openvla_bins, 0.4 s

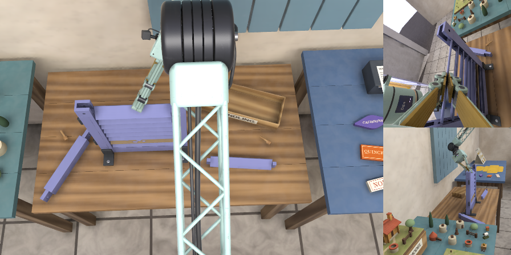R -162 -74 1172, -47 82 34, -3 -39 92, 5. Camera 1428, 0 -37 -93

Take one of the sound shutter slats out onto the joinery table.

128 106 73 127 129 129 0
